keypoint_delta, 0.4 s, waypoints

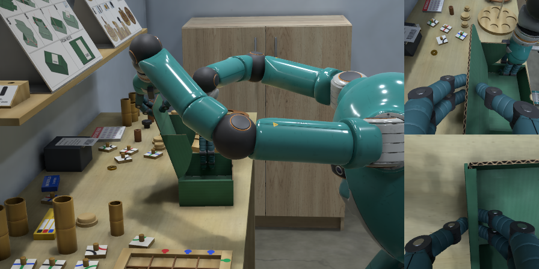R -1 593 1687, 0 100 -8, -4 -8 -100, 4, tips 0 -11 145, 12 10 146, -12 10 146. L -126 399 1561, 2 74 67, 100 -1 -3, 8, tips 0 14 145, 12 -11 147, -12 -10 147. Base. Camera 635, -1 29 96, 100 3 0

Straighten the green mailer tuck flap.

R500500500500500495500500504t500519490i500486494m500485493 L500500500492500500508500500t500494498i500508499m500507498 B500500500
